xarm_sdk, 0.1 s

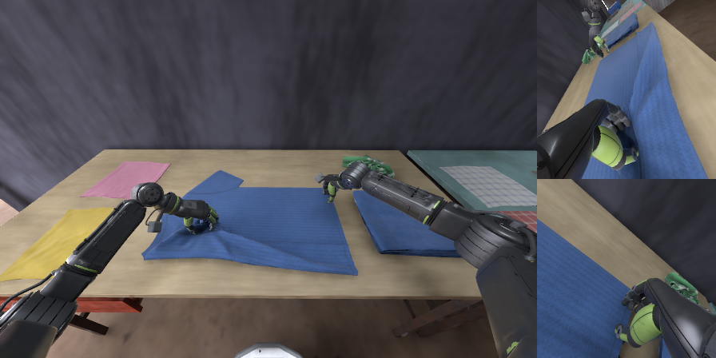R 630 -246 836, 0 1 -100, 100 1 0, 33, tips 15 23 124, 21 71 126, 4 71 125, -12 72 121, -27 74 109. L 479 229 824, 0 -1 -100, -34 94 -1, 37, tips 15 -21 124, 21 -73 125, 4 -73 125, -13 -73 121, -28 -75 110. Base. Head 0 40. Camera 109 0 1369, 76 0 -65, 0 -100 0
right.set_servo_cartesian([630.2, -246.3, 835.6, -179.9, -0.3, 90.4])
right.set_gripper_position(296)
right.move_thumb(15.1, 22.5, 124.4)
right.move_index(21.0, 71.3, 125.7)
right.move_middle(4.4, 70.7, 125.3)
right.move_ring(-12.2, 71.8, 121.3)
right.move_little(-27.1, 73.7, 109.5)
left.set_servo_cartesian([479.2, 228.6, 824.4, -179.5, -0.3, -160.1])
left.set_gripper_position(331)
left.move_thumb(15.0, -20.6, 124.3)
left.move_index(20.9, -72.6, 125.0)
left.move_middle(3.9, -73.3, 125.4)
left.move_ring(-12.9, -73.1, 121.1)
left.move_little(-27.9, -75.1, 109.6)
base.move(0.0, 0.0, 0.0)
head.move(0.0, 40.0)

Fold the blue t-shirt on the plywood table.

right.set_servo_cartesian([630.1, -246.2, 835.6, -180.0, -0.3, 90.5])
right.set_gripper_position(297)
right.move_thumb(15.1, 22.2, 124.4)
right.move_middle(4.3, 71.4, 125.0)
right.move_ring(-12.5, 71.3, 121.2)
right.move_little(-27.5, 73.1, 109.7)
left.set_servo_cartesian([479.3, 228.6, 824.4, -179.5, -0.3, -160.1])
left.set_gripper_position(330)
left.move_thumb(14.9, -20.7, 124.3)
left.move_index(21.5, -73.3, 125.5)
left.move_middle(4.2, -73.0, 125.3)
left.move_ring(-12.9, -73.2, 121.1)
left.move_little(-27.8, -75.3, 109.6)
base.move(5.2, 0.0, 0.0)
head.move(0.1, 40.0)
